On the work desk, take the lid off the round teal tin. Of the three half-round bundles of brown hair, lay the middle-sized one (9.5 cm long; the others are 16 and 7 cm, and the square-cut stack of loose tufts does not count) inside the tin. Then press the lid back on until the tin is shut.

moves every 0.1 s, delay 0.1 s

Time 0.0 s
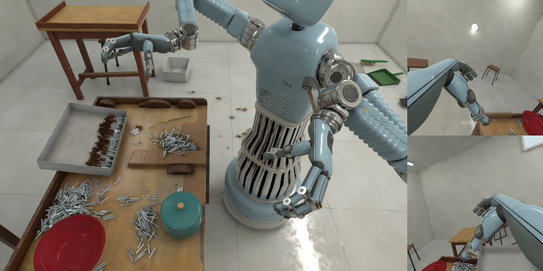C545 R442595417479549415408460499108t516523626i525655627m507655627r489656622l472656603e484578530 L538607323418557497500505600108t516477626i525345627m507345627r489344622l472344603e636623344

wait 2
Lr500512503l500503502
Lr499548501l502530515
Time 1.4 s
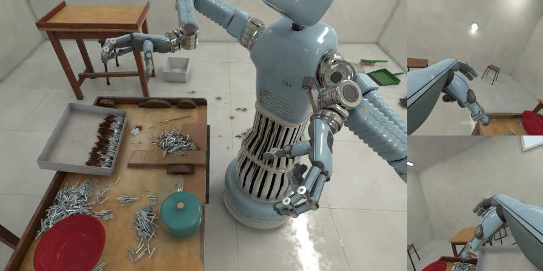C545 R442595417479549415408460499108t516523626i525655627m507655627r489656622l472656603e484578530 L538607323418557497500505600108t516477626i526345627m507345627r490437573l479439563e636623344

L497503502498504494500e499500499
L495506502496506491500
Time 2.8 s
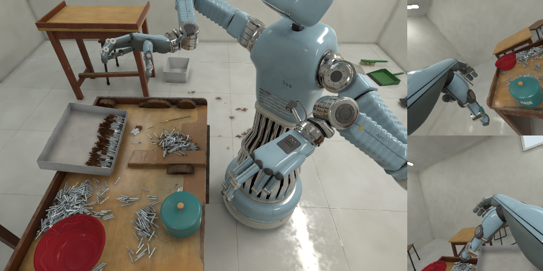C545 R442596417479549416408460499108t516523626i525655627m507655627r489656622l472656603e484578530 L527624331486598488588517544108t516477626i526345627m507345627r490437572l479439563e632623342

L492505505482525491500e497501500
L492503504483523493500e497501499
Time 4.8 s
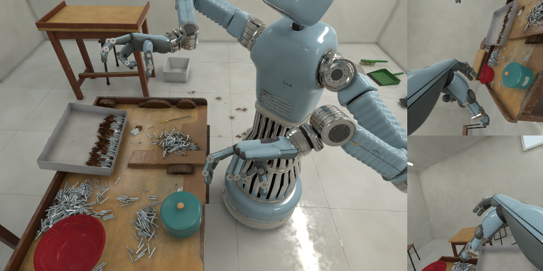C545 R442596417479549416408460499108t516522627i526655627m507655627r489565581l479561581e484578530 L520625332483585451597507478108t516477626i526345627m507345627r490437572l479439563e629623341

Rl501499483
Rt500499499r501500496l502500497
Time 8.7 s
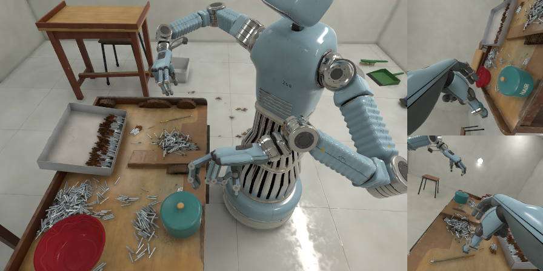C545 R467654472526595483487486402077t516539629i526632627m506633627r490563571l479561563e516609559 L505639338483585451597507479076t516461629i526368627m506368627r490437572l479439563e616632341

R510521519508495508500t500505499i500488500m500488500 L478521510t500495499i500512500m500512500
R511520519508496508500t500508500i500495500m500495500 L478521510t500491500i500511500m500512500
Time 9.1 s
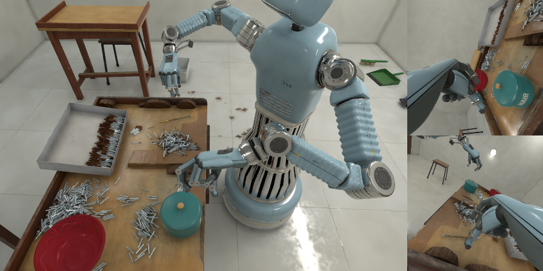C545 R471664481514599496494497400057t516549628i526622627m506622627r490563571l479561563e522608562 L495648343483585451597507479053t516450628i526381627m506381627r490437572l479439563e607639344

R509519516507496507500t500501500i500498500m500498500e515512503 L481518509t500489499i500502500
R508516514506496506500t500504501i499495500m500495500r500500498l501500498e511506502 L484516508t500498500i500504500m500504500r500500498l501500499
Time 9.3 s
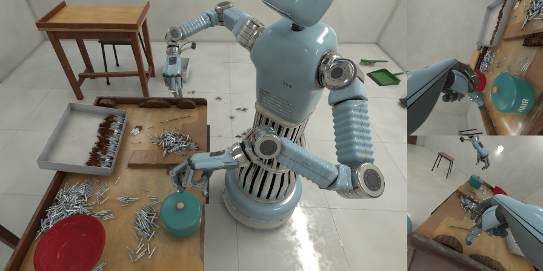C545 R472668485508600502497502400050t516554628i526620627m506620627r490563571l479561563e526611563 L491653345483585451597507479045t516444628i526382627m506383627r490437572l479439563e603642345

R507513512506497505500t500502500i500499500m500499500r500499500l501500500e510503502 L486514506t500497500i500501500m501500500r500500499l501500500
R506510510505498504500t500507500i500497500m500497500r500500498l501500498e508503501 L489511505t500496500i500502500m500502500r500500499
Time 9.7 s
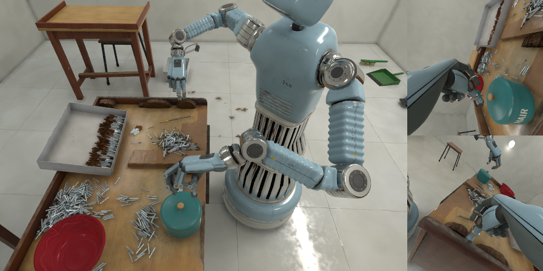C545 R474673490501600509501509400043t516558628i525617627m506618627r491563570l480561561e530613563 L486658347483585451597507479036t516438627i525386627m507386627r491437571l479439561e599645348

R501503503501499501500t500500499i500502500m500502500e503510499 L497502502t500501500r500500501
R501502501 L499502500l501500502
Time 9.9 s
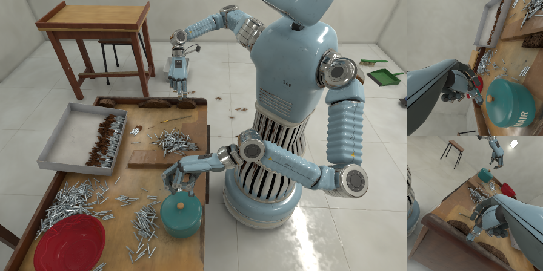C545 R475674491500600510501510401045t516558627i525618627m506619627r491563571l480561563e531615563 L485658347483585451597507478038t516438627i526384627m507384627r491437571l479439562e598645348

Rt500501500i500501500
hold
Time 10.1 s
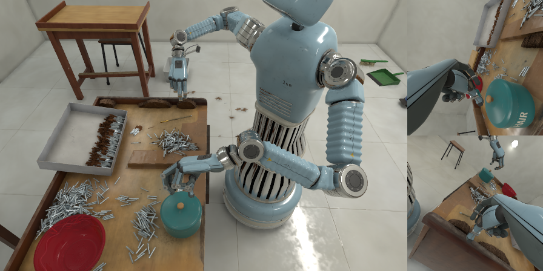C545 R475674491500599510502510401044t516559627i525619627m506619627r491563571l480561563e531615563 L485659347483585451597507478039t516439627i526383627m507383627r491437572l479439562e598646348

hold
R505509493505502500500 L499511496
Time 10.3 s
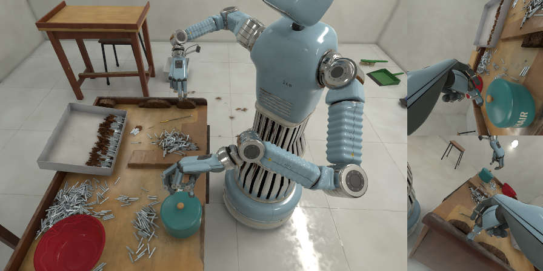C545 R475674491500599510502510401044t516559627i525619627m506619627r491563571l480561563e531615563 L485659347483585451597507478039t516439627i526383627m507383627r491437572l479439562e598646348

R509517486510504500500e491495499 L498521491t500496499i500505500m500505500
R507517488511502500500 L498523489
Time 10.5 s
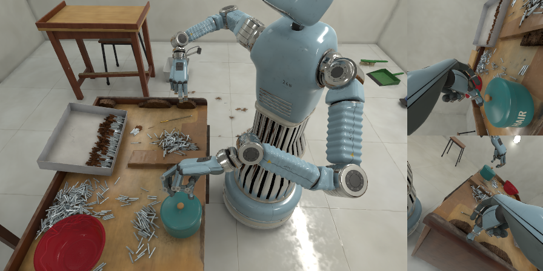C545 R477678488501598518499518402044t516559627i525619627m506619627r491563571l480561563e529614563 L484663345483585451597507478037t516438627i526385627m507384627r491437572l479439562e599647349

R502515495508500501500 L498518492t500495499i500505500m500505500
R500513499504500501500 L498513495t500495501i500505500m500505500
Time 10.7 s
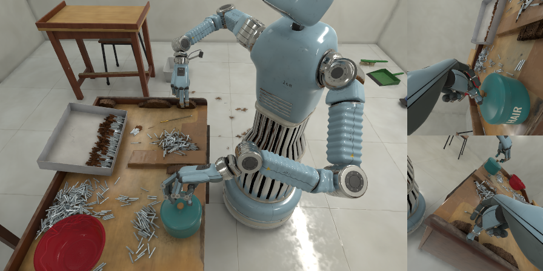C545 R477682487500597525498525403044t516559627i525619627m506619627r491563571l480561563e526612562 L484668343483585451597507478030t516434626i526388627m507388627r491437572l479439562e600648350

R500509499501500500500 L499508496t500495500i500505500m500505500
R501504499 L500504498t500494500i500505500m500505500
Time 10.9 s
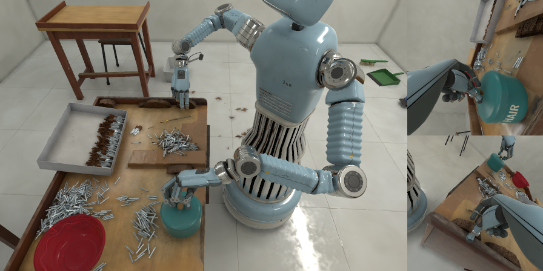C545 R477684487500597526498526403045t516558627i525619627m506619627r491563571l480561563e525613562 L483669342483585451597507478023t516431627i526392627m507391627r491437572l479439562e600649350

R501503500500500500500 Li500505500m500505500
Li500505500m500505500
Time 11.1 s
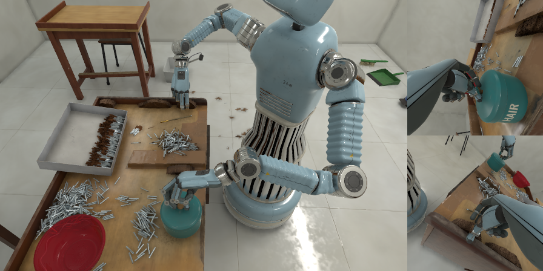C545 R477684487500596526498526404045t516557627i525619627m506619627r491563571l480561563e525612562 L483670342482585451597507478017t516428627i526394627m507395627r491437572l479439562e600649350

Lt500503501i500505500m500505500
Rt501502500 Li499500500m500505500
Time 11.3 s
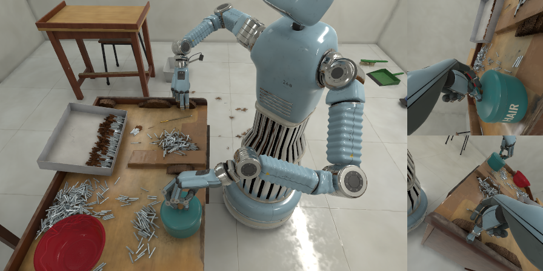C545 R477684487500596527498527404045t516557627i525619627m506619627r491563571l480561563e525612562 L483670342482585451597508478016t516429627i526395628m507398627r491437572l479439562e600649350

Lt500501500i500501500m500500499
Lt500491498i500502500m500500499r500500499
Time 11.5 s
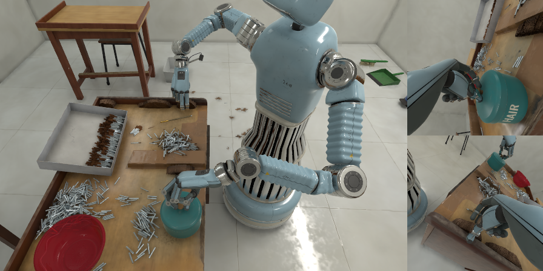C545 R477684487500596527498527404045t516558627i525619627m506619627r491563571l480561563e525612562 L483670342482585451597508478017t516430628i525395627m507399627r491437572l479439562e600649350

Rt501502500 L501501500t500488497i500503499m500502499r500500496l501500497
R500503501 L501499500t500488497i499505499m500504499
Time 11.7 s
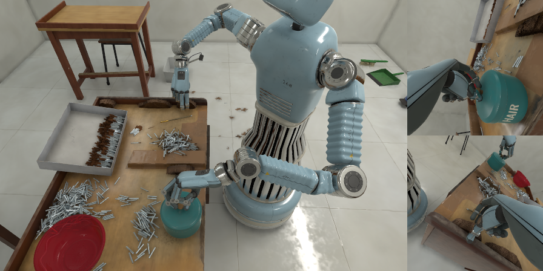C545 R477684487500596527498527404045t516558627i525619627m506619627r491563571l480561563e524612562 L483670342482585451597508478014t516427627i526395627m507398627r491437571l480439561e600649350

Rt501503500 L500497501t501491497r500500496l501500496
L499491501r499500496l501500497
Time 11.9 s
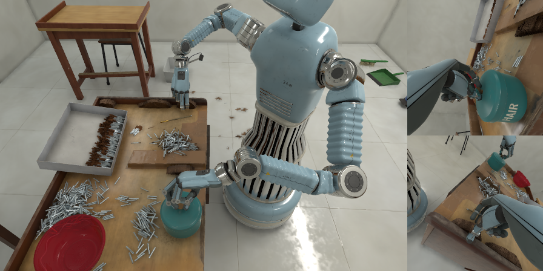C545 R477684487500596527498527404045t516558627i525619627m506619627r491563571l480561563e524612562 L484669342483585451597507479013t516425627i526395627m507398627r491437568l480439559e600649350

L499486500t501494498i499505499m500503499r499500496l501500497
L500481500r499500496l500500497
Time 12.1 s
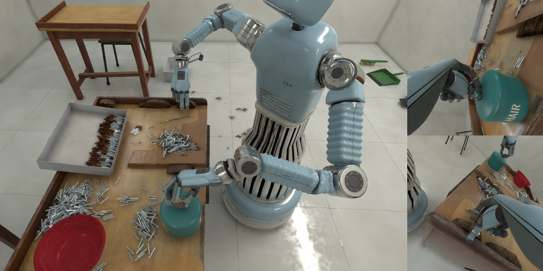C545 R477684487500596527498527404045t516558627i525619627m506619627r491563571l480561563e524612562 L483667342483585451597507478013t516425627i526395627m507398627r491438566l479439557e599647349

L500478500r500500496l500500497
L500485500t501493498m499504499r500500496l500500497
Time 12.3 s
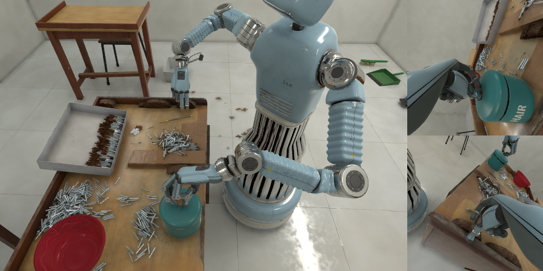C545 R477684487500596527498527404045t516558627i525619627m506619627r491563571l480561563e524612562 L484662342483585451597507478013t516426627i526395627m507398627r491438563l479438555e599645348

Rt501503500 Lt501492498i499506499r500500496l500500497
L500499500t501492497r500499497l500499497
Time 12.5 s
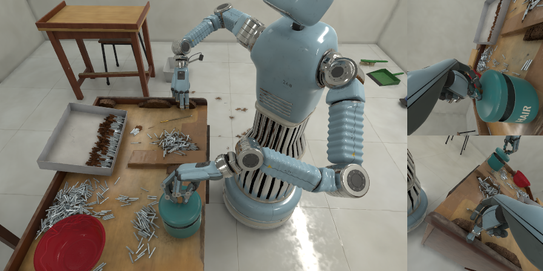C545 R477684487500596527498527404045t516558627i525619627m506619627r491563571l480561563e524612562 L484661342483585451597507478013t516426627i526395627m506398627r491438561l479438553e598645348

Lm500504499
R501503500t500502500 L499499498r499498499
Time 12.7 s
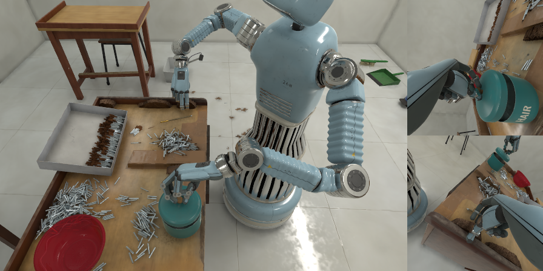C545 R477684487500596527498527404045t516558627i525619627m506619627r491563571l480561563e524612562 L484660342483585451597507478012t516425627i526395627m506398627r491437559l478437551e598645348

R500503498t500503500i500498500m500498500r500500499l500500499 L499499485r499498499
R500503496t500505500i500497500m500497500r500500496l501500496 L499500471
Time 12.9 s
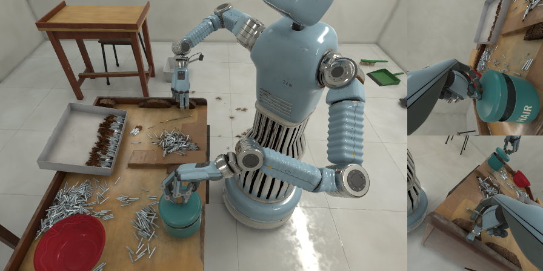C545 R477684487500596527498527404045t516558627i525619627m506619627r491563571l479561562e524612562 L483660339483585451597507478012t516425627i526395627m506398627r490437559l478437551e598644347

R500503494t500507500i500496500m500496500 L499500464
R500502493t500506500i500498500m500498500r500500496l501500496 L499500463
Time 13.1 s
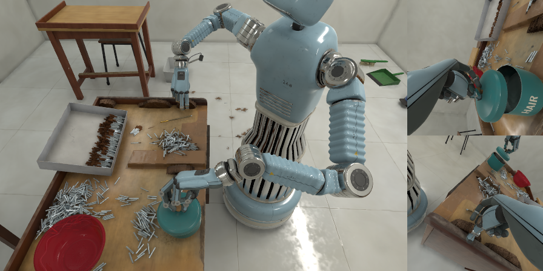C545 R477684485500596527498527404042t516558627i525616627m506616627r491563568l480561559e523612562 L483660331483585451597507478012t516425627i526395627m506398627r490436558l478437551e599641345

R500502493t501508500i500498500m500498500r499500496l501500497 L499500464
R501502493t501508499i500498499m500498499r499500496l501500497 L499500465
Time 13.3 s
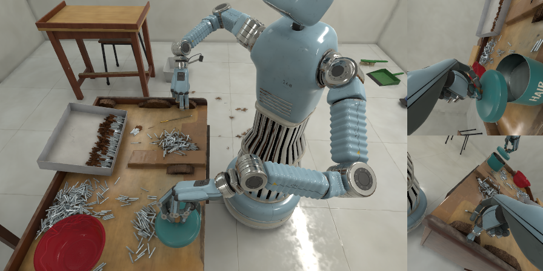C545 R477684484500596527498527404039t516560627i525615627m506616627r491563566l480561557e522612561 L483661323483585451597507478012t516425627i526395627m506398627r490436558l478437551e599638344

R501503493t501507499i500497499m500498499r499500496l500500497 L499499465
R500502494t500506499i500497500m500497500r500500496l500500497 L499499465
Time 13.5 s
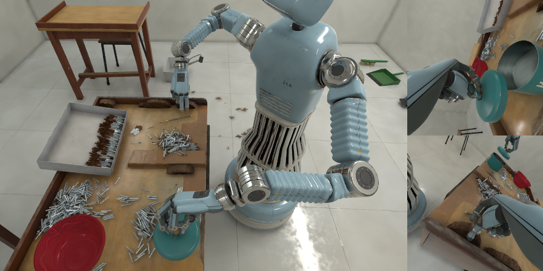C545 R477684482500596527498527404032t516565627i525613627m506614626r491562564l479561555e521612561 L483661315483585451597507478012t516425627i526395627m506398627r490436558l478437551e598636343

R500503497t500499500i500500501m501500501r500500503l500500503 L499499464
R500504500 L500500467
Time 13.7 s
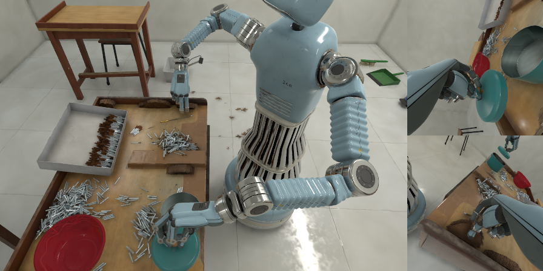C545 R477685481500596526498526404029t516567627i525612627m507613627r491562563l479561555e520613561 L483660307483585451597507478012t516425627i526395627m506398627r490436558l478437551e596634342

R500505501m500501500l501500503 L500500481
R500505502t500503501i500495500m500495500r500501506l501500505 L500499495
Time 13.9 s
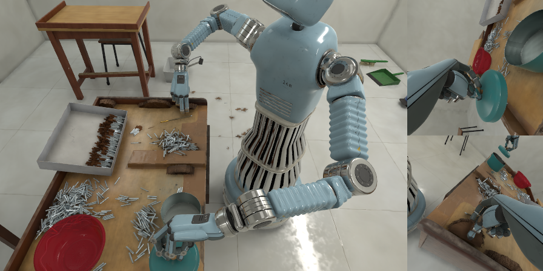C545 R477686481500597526498526403033t516565627i525613628m507614627r491562566l479561558e520613561 L483661302483585451597507478012t516425627i526395627m506398627r490436558l478437551e594632342

Rt500505502 L500499500
R501500501t500503499i500495500m500495500
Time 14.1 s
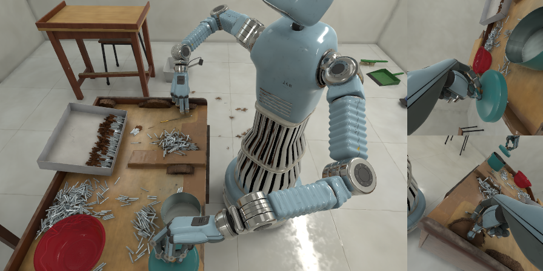C545 R477687482500597526498526403026t516567628i526610628m507610627r491563571l479561562e520614561 L483660302483585451597507478012t516425627i526395627m506398627r490436558l478437551e594632342

Rt500502500i500495500m500495500l501500501
Ri500495500m500495500
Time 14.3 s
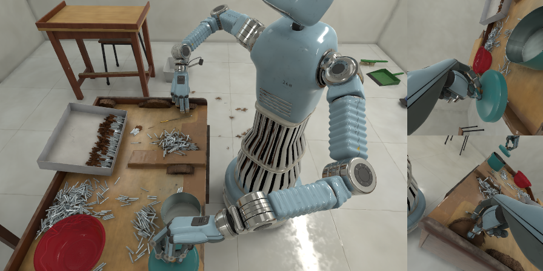C545 R477687482500597526498526403025t516566628i526608628m507608627r491563571l479561563e521614561 L483660302483585451597507478012t516425627i526395627m506398627r490436558l478437551e594632342

R500500501i500495500m500495500
Ri500494500m500495500
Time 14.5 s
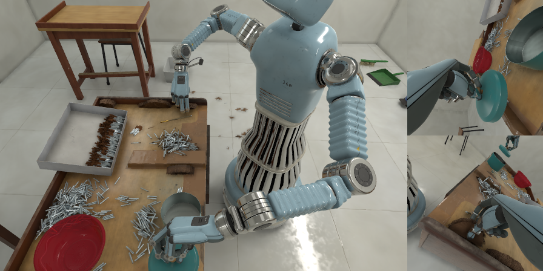C545 R477687482500597526498526403024t516566629i526606628m507605627r491563572l479561563e521614561 L483660302483585451597507478012t516425627i526395627m506398627r490436558l478437551e594632342

Rm500494500
Ri500500499m500494500 L500500501
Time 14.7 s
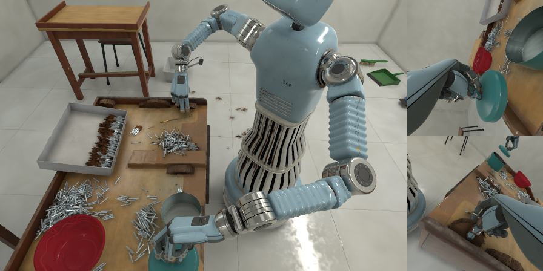C545 R477687482500597526498526403023t516565629i526604628m507603628r491563572l479561563e521614561 L483660302483585451597507478012t516425627i526395627m506398627r490436558l478437551e594632342

R500497498t500506499i499498499m500499499
R500492497499500500500t501509499i499496499m499498499r499500498l501500499
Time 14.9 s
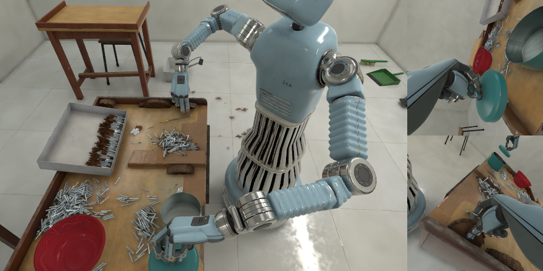C545 R477686482500597526498526403023t516565629i526605627m507603628r491563572l479561563e521613561 L482661302483585451597507478012t516425627i526395627m506398627r490436558l478437551e594633342

R500484495495500498500t501515495i499490499m499492498r500499496l501500496
R500478492491500496500t501515495
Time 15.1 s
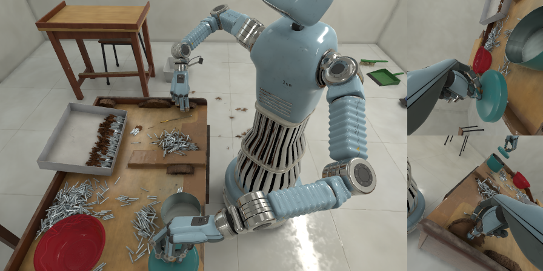C545 R477683480502597523498523403020t516567629i526604627m507603627r491562570l479561561e521614561 L482661302483585451597507478012t516425627i526395627m506398627r490436558l478437551e594633342

R498472488488501493500r500500496l501500496
R498469486487501491500r499500496l501500497
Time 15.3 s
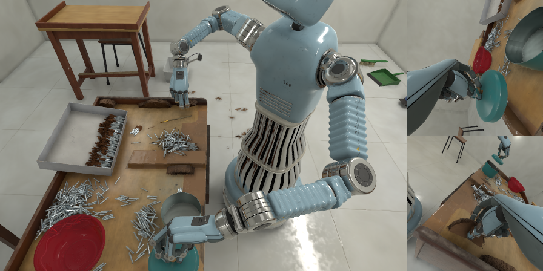C545 R477677477507599514499514401019t515567628i526602627m507602627r491562567l480561559e522615561 L482661302483585451597507478012t516425627i526395627m506398627r490436558l478437551e594633342

R499480491492500494500r499500496l501500497
Rr500500496l500500497
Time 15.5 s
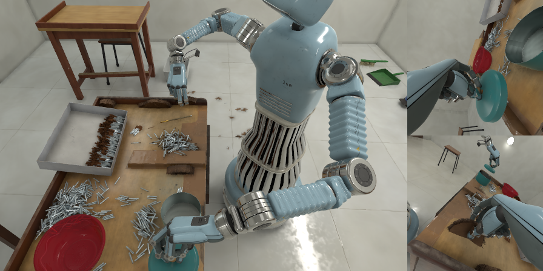C545 R477672475512599507499507400019t515567628i526602627m507602627r491562565l479561556e521617560 L482661302483585451597507478012t516425627i526395627m506398627r490436558l478437551e594633342

R500500500r500500496l500500497
R500500500r500500496l500500497
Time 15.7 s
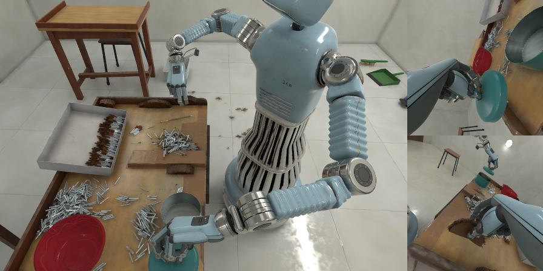C545 R477672475512599507499507400019t515567628i526602627m507602627r491562562l479561554e521617560 L482661302483585451597507478012t516425627i526395627m506398627r490436558l478437551e594633342

R500498496499500498500r499501497l500501497
R497492479497499493500
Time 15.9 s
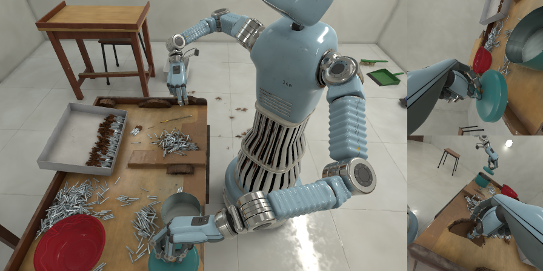C545 R477671474513599506499506400019t515567628i526602627m507602627r491562560l478562552e520617560 L482661302483585451597507478012t516425627i526395627m506398627r490436558l478437551e594633342

R494485461494498488500r499502499l500501498
R492482453492498486500r500502499
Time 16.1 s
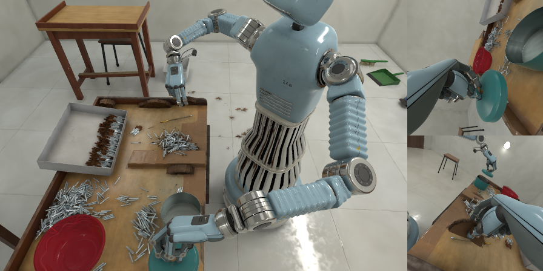C545 R476668465522597502501502400019t515567628i526602627m507602627r490562559l478562552e511617556 L482660302483585451597507478012t516425627i526395627m506398627r490436558l478437551e594633342

R493482451492498485500r500502499
R495484450493498486500r499502499
